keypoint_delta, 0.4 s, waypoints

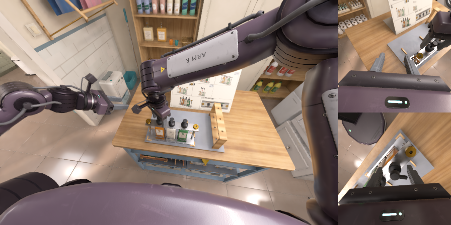R -45 454 306, 1 100 0, -65 0 76, 62. L -216 387 356, 57 64 52, 67 0 -74, 50. Base. Camera 1511, 0 79 61, 100 0 0

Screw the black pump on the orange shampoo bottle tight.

R500500500491500561507500437 L500500500 B500500500
